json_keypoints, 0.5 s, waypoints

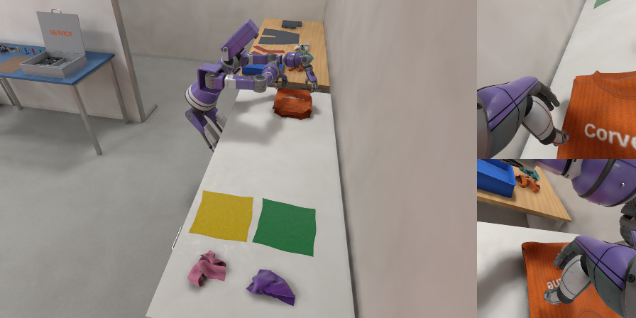R 422 276 948, 0 -1 -100, 50 86 0, 50, tips 15 15 124, 21 79 126, 4 80 126, -13 80 122. L 646 324 947, 0 0 -100, -79 62 0, 50, tips 15 -14 125, 21 -79 125, 4 -79 125, -13 -80 122. Base. Camera 897 -1737 1956, -28 70 -66, 92 39 2
{"right": {"points": [421.8, 277.0, 1067.7, 404.4, 246.3, 947.9, 439.3, 306.4, 947.6], "thumb": [15.2, 14.7, 124.4], "index": [20.8, 78.8, 125.6], "middle": [4.0, 79.8, 125.7], "ring": [-12.8, 79.9, 121.5]}, "left": {"points": [646.1, 323.9, 1067.2, 618.9, 345.3, 947.1, 674.0, 302.0, 947.4], "thumb": [14.9, -14.1, 124.6], "index": [21.0, -79.2, 125.1], "middle": [4.3, -79.3, 125.3], "ring": [-12.7, -79.9, 121.8]}, "base": [0.0, 0.0, 0.000]}

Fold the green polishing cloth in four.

{"right": {"points": [421.3, 277.5, 1067.8, 403.9, 246.6, 948.0, 438.9, 307.0, 947.7], "thumb": [15.3, 14.5, 124.4], "index": [20.8, 78.9, 125.6], "middle": [4.1, 79.9, 125.6], "ring": [-12.8, 80.1, 121.6]}, "left": {"points": [645.6, 324.4, 1067.4, 618.4, 345.9, 947.2, 673.5, 302.5, 947.5], "thumb": [14.8, -13.6, 124.6], "index": [21.0, -79.0, 125.1], "middle": [4.2, -79.6, 125.4], "ring": [-12.7, -79.3, 121.5]}, "base": [15.8, -59.9, -0.002]}
